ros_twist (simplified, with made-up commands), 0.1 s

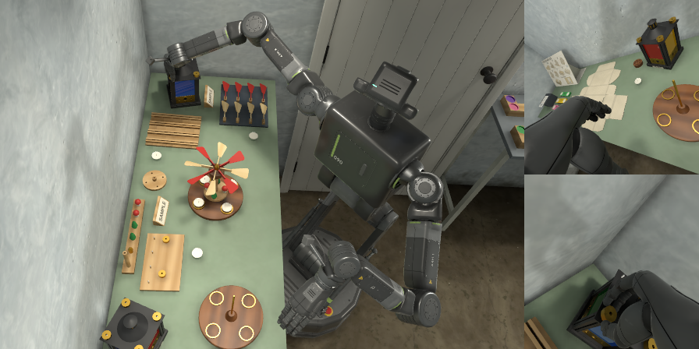R 163 -826 177, 0 0 -100, -40 -92 0, 19, tips 13 30 124, 24 65 125, 5 64 125, -9 41 58, -22 41 52. L 485 202 286, 0 0 -100, -100 0 0, 96, tips 15 12 123, 21 -106 124, 4 -106 125, -13 -107 122, -28 -104 102. Base. Camera 939 374 1521, -45 -37 -81, -74 67 10

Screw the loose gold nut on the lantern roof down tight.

right_twist: {linear: {x: -0.008, y: 0.011, z: -0.005}, angular: {x: 0.04, y: -0.05, z: 1.81}}
right_gripper: {position: 0.023}
right_thumb: {thumb_x: -0.003, thumb_y: -0.024, thumb_z: -0.008}
right_index: {index_x: 0.000, index_y: 0.000, index_z: 0.000}
right_middle: {middle_x: 0.000, middle_y: 0.000, middle_z: 0.000}
right_ring: {ring_x: 0.000, ring_y: 0.000, ring_z: 0.000}
right_little: {little_x: 0.000, little_y: 0.000, little_z: 0.000}
left_twist: {linear: {x: -0.005, y: 0.003, z: 0.002}, angular: {x: 0.00, y: 0.00, z: 0.00}}
left_gripper: {position: 0.096}
left_thumb: {thumb_x: 0.000, thumb_y: 0.000, thumb_z: 0.000}
left_index: {index_x: 0.000, index_y: 0.000, index_z: 0.000}
left_middle: {middle_x: 0.000, middle_y: 0.000, middle_z: 0.000}
left_ring: {ring_x: 0.000, ring_y: 0.000, ring_z: 0.000}
left_little: {little_x: 0.000, little_y: 0.000, little_z: 0.000}
cmd_vel: {linear: {x: 0.000, y: 0.000}, angular: {z: 0.00}}
